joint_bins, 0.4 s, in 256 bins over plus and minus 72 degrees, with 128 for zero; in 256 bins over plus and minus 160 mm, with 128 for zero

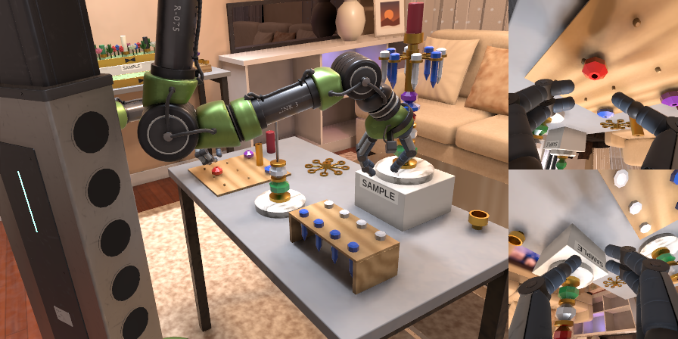R joints 49 -20 126 5 -62 -158, 339 -438 179, 31 14 -94, -42 91 0, 31, tips 0 -24 146, 12 24 147, -12 24 147. L joints -3 -8 94 11 -41 -159, 491 131 53, 9 -42 -91, 97 25 -2, 43, tips 0 31 130, 12 -30 131, -12 -29 130. Torso joints 678. Base. Camera -498 -659 538, 77 51 -39, 52 -85 -7

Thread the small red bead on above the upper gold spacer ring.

128 128 128 128 128 128 64 128 128 128 128 128 128 128 128 128 128 129 122 129 133 127 88 128 128 128 128 128 128 128 128 128 128 128 128 128
